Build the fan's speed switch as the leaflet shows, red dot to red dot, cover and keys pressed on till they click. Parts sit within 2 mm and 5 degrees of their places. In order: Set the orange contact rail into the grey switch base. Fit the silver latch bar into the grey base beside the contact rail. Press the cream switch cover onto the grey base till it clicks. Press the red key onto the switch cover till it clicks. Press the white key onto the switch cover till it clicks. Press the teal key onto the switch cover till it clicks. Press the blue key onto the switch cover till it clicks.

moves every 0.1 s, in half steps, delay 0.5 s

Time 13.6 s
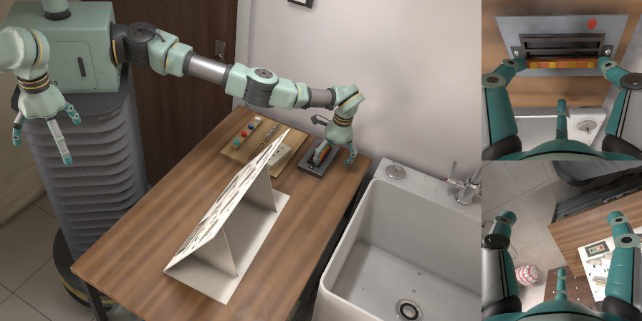C545 R399674438500600500599500513142t500418647i571541647m429541647e330630429 L591745509500600501502499600107t500567646i556467646m454474647e522672500

Li497502500
hold
Lt500499500m499499500
hold
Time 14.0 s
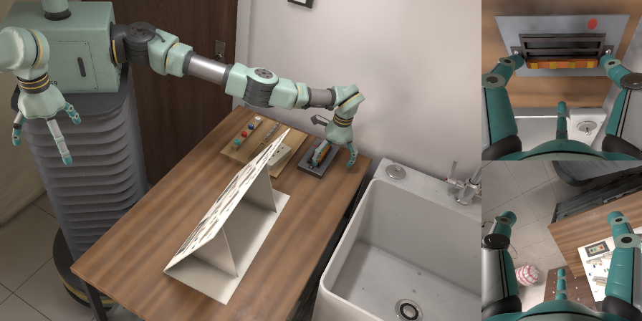C545 R399674438500600500599500513142t500418647i571541647m429541647e330630429 L591745509500600501502499600129t500575646i566462646m442467647e522672500

hold
L495476502
L491458504
L471448518
L450454536e481450444
L425466556499498502500e475452435
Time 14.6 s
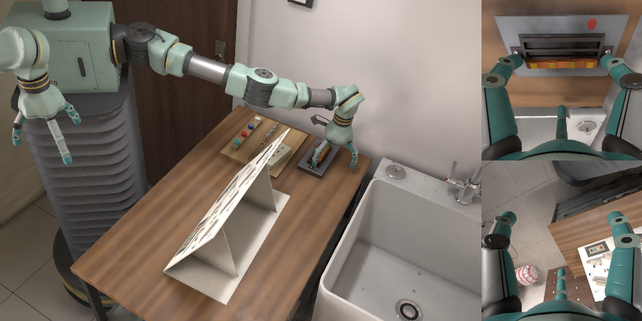C545 R399674438500600500599500513142t500418647i571541647m429541647e331630429 L591745509500600501502499600128t500572646i563464646m438464647e522672500

L412480567
L403494574
L402494576
L401496578
